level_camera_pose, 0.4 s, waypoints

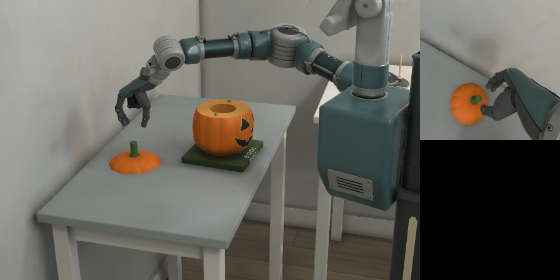R -214 714 1739, 0 100 -1, -93 1 38, 39, tips 15 20 125, 23 74 126, 7 74 125, -10 40 66, -21 39 60. Base. Camera 841, -1 41 91, 100 2 0
R446679685500600499407501538039t500500500i500500500m500500500r500500500l500500500 B500500500

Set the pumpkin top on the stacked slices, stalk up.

R442684685500600500407500538039i500499500m500500499l501500499
